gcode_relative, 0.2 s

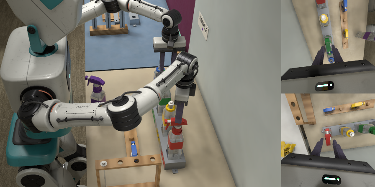R 549 -157 297, 0 0 -100, 30 95 0, 42. L 551 102 307, 0 0 -100, -100 4 0, 32. Base. Camera 268 -1012 1241, 11 72 -68, 99 -13 2

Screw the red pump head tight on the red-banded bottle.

T1 G91 G1 X0.0 Y0.0 Z-8.0 A0.0 B0.0 C6.0 S42.1
